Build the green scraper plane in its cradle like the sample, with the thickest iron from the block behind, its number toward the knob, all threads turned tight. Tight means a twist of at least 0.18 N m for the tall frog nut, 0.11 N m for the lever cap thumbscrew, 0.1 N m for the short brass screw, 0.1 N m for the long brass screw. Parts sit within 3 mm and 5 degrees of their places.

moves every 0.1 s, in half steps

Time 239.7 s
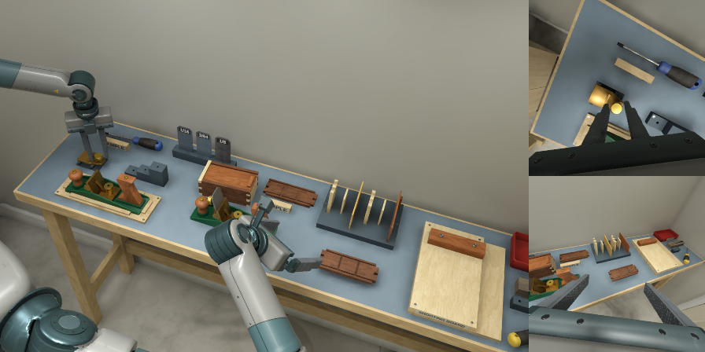C546 R527739432555567550567500426128e521738333 L382788547500600500596500527035e301699530

L497500498500368500465
L498500499500444500500
L498500499500534500500
L498502499500604500500e503508502
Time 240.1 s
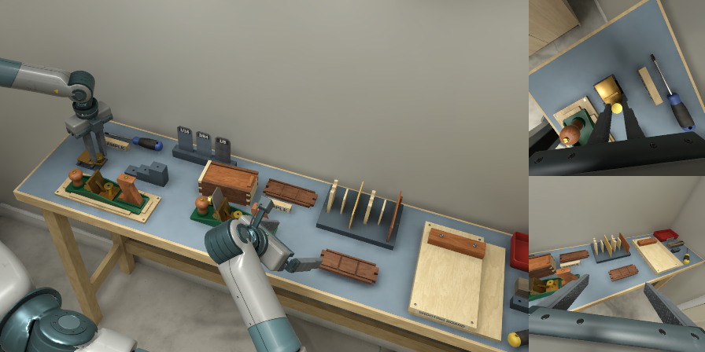C546 R527739432555567550567500426128e521738333 L381788547500600500569500572024e301698530

L498502499500634500500
L498504499501644498500
L498504499501646498500
L498504499501648498500e503512502
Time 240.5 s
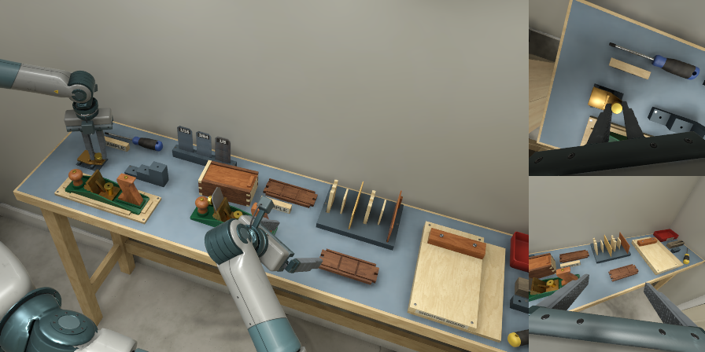C546 R527739432555567550567500426128e521738333 L381788547500600500600500503024e300700530

L498504499500648500500
L498504499500648500500
L498504499500648500500
L498504499500648500500e503512502
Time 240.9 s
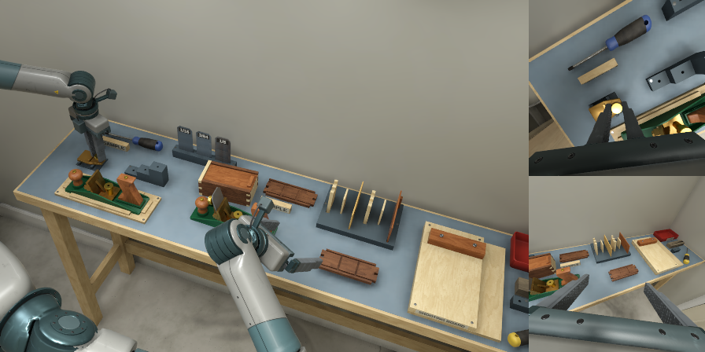C546 R527739432555567550567500426128e521738333 L381788547500600500577500436024e300702530

L498504499500650500500
L498504499500650500500
L500504497498648499500e503512502
L500504497498648499500
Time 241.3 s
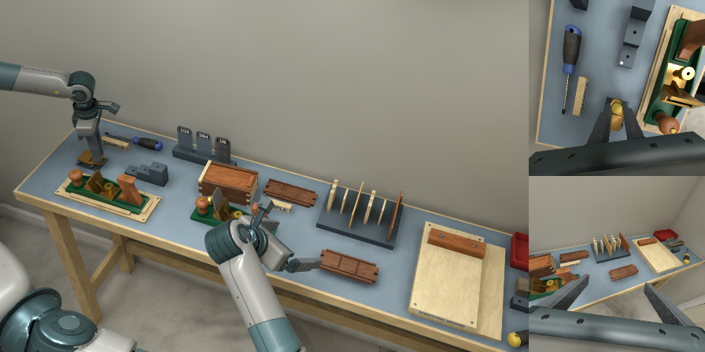C546 R527739432555567550567500426128e521738333 L381788547499600500494500400024e300703530

L500504497498648499500
L500506497500648500500e502508501
L500506497500648500500
L500506497500648500500
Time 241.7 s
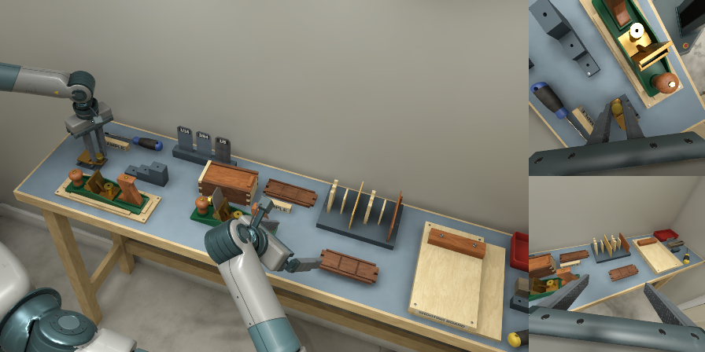C546 R527739432555567550567500426128e521738333 L381788547500600500423500437024e300704530

L500506497500648500500
L500506497498648499500e503512502
L500506497498650499500
L500506497498650499500
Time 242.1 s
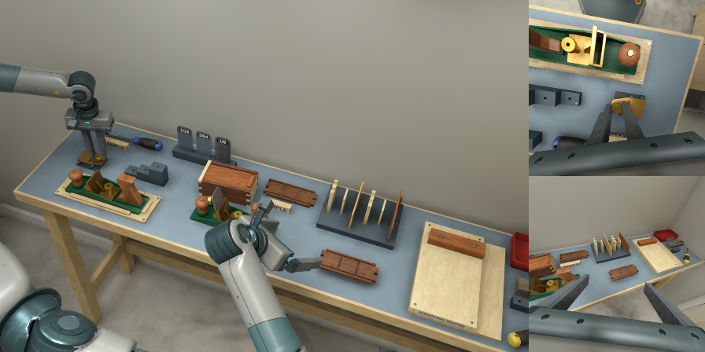C546 R527739432555567550567500426128e521738333 L381788547500600500401500514024e299706531

L497506498500642500500e502508501
L497506498500602500500
hold
L498506499498522499500
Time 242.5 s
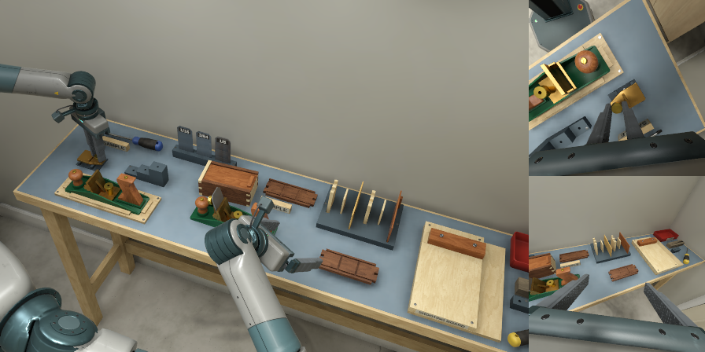C546 R527739432555567550567500426128e521738333 L381788547500600500429499570024e299706531

hold
hold
hold
hold
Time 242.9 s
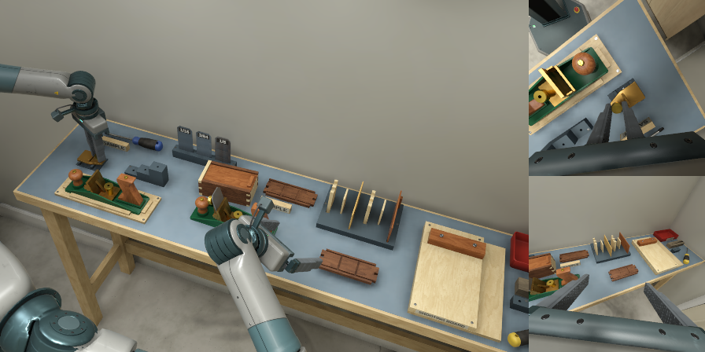C546 R527739432555567550567500426128e521738333 L381788547500600500431500572024e299706531

L498504499500454500511
L498502499500408500500
L498498499500370500500e503494500
L500492497501358498500
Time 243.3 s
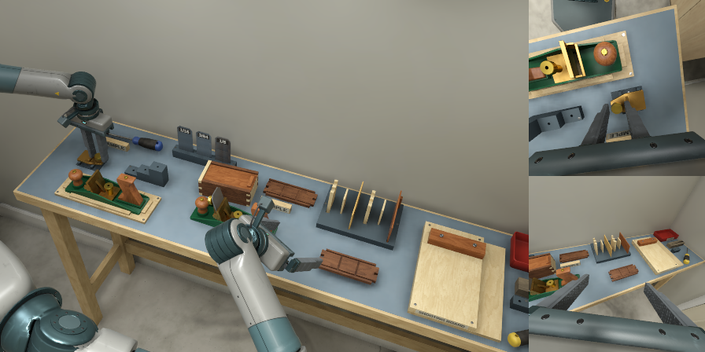C546 R527739432555567550567500426128e521738333 L381789547500600500405500531035e299706531

L498492496501354498500
L500496497500354500500e507492501
L498498499498352499500
L498498499498352499500
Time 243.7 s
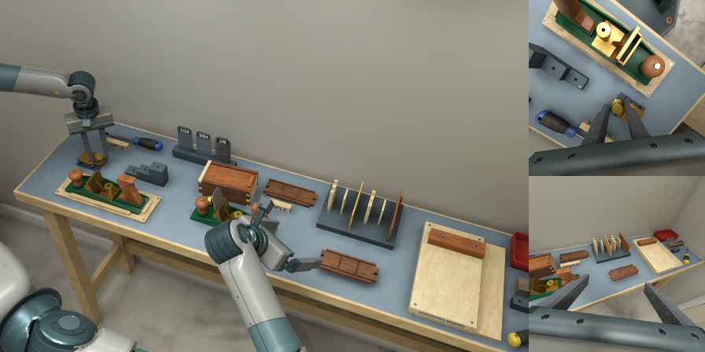C546 R527739432555567550567500426128e521738333 L382788547500600500413500451035e300705531

L497498500500352500500e506488499
L498498499500354500500
L498498499500354500500
L498498499500352500500
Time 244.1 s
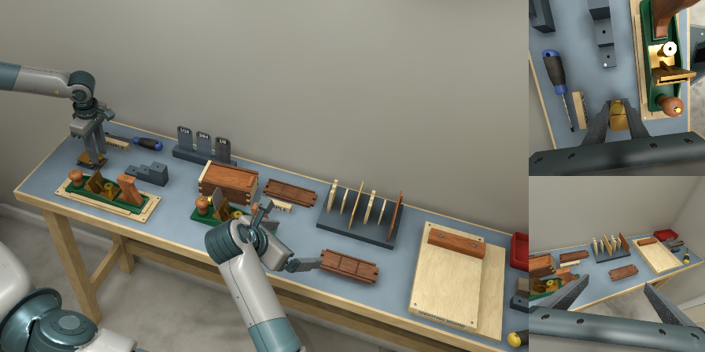C546 R527739432555567550567500426128e521738333 L382788547500600500477500403035e300703530

L498498499500352500500e507492501
L498498499500352500500
L498498499500354500500
L498500499500354500500e506490499
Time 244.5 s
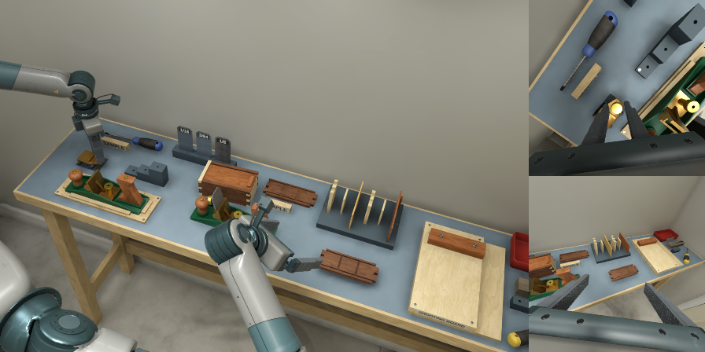C546 R527739432555567550567500426128e521738333 L381788547500600500547500412035e300702530

L498498499500352500500
L498498499500352500500
L498498499500352500500e506490499
L498500499500354500500
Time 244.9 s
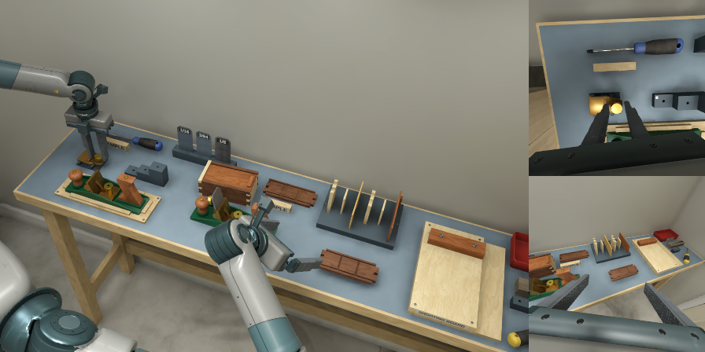C546 R527739432555567550567500426128e521738333 L381788547500600500599500486035e300701530

L498498499500354500500
L500498497500352500500e508486499
L498498499500352500500
L498498499500368500465
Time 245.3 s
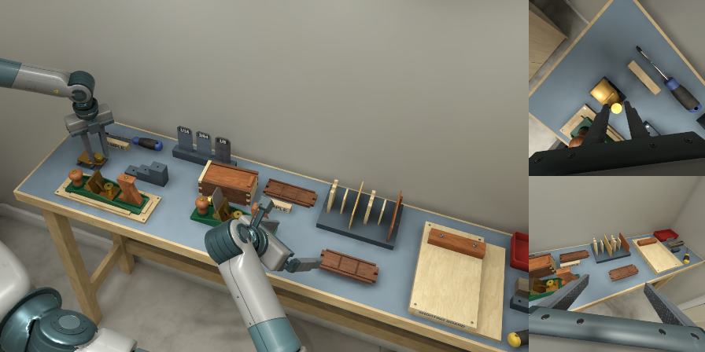C546 R527739432555567550567500426128e521738333 L382788547500600500583500555035e301698530

L498500499500444500500
L498500499500534500500
L498502499500604500500e506506502
L498502499500634500500
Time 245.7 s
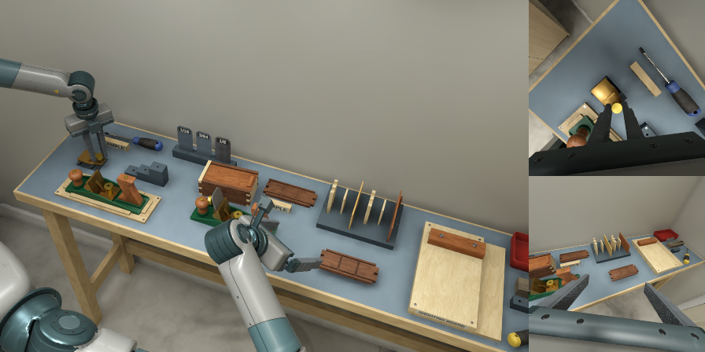C546 R527739432555567550567500426128e521738333 L382788547500600500586500551025e301699530

L498504499500644500500
L498504499500646500500
L498504499500648500500
L498504499501648498500e499510502
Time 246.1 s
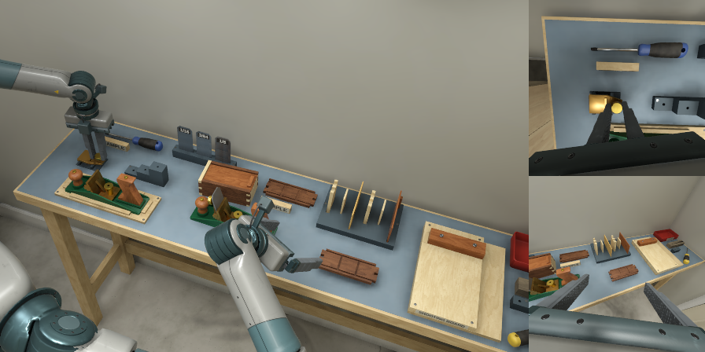C546 R527739432555567550567500426128e521738333 L381788547500600500599500483025e301700530

L498504499501650498500
L498504499501650498500
L500504500500650500500
L500504500500648500500e503512502
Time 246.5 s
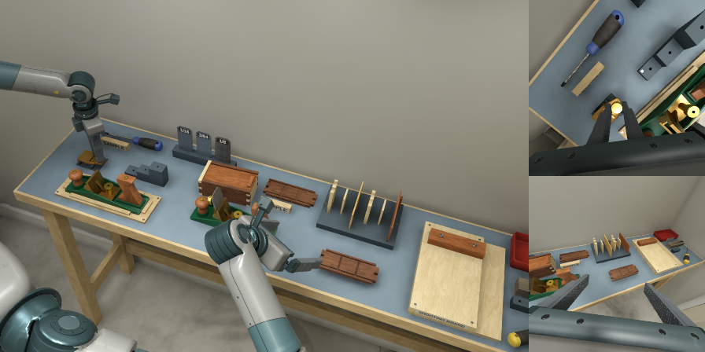C546 R527739432555567550567500426128e521738333 L381788547500600500544500410025e300702530

L501504498500648500500
L501504498500648500500
L500504497498648499500e503512502
L500504497498648499500
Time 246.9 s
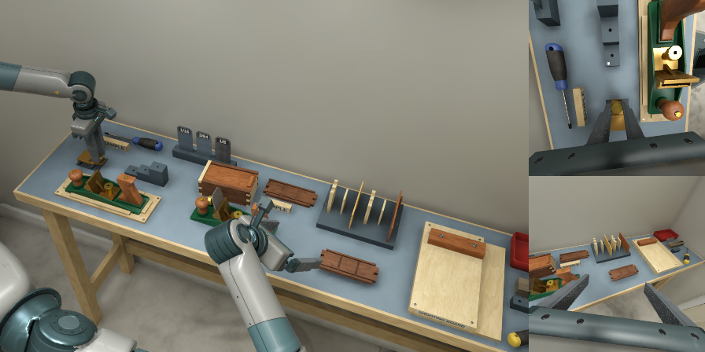C546 R527739432555567550567500426128e521738333 L381788547499600500464500407025e300703530

L500506497500648497500
L500506497501650498500e502508501
L500506497501650498500
L500506497500650500500
